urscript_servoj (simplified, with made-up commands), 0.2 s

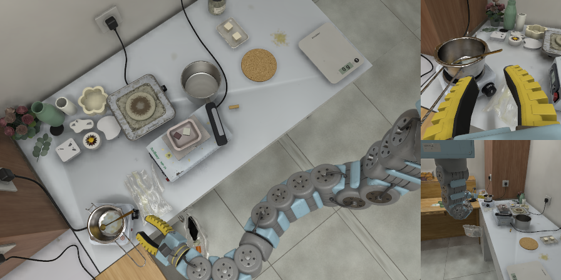R joints -34 8 27 19 -22 -32 -118, 733 -245 150, 31 -89 -34, -88 -40 25, 40. Torso joints 198. Base. Camera 550 -170 1128, -14 -17 -98, -80 60 1
servoj([-0.5873, 0.1374, 0.4676, 0.3293, -0.3816, -0.5662, -2.0604])
rq_move(143)
set_torso([0.198])
set_base([0.000, 0.000, 0.0000])

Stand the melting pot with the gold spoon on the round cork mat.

servoj([-0.6126, 0.1824, 0.4545, 0.3065, -0.4207, -0.5871, -1.9895])
rq_move(144)
